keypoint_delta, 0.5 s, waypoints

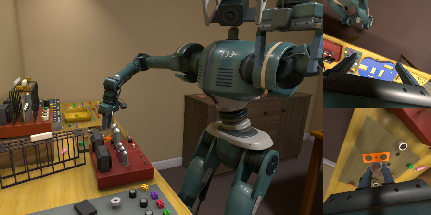R -258 371 1054, -16 98 6, -33 0 -94, 28. L 273 28 519, 0 100 0, 56 0 -83, 110. Base. Camera 437, 1 25 97, 100 -2 0

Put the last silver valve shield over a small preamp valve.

R452501564598490410606490469 B500500500
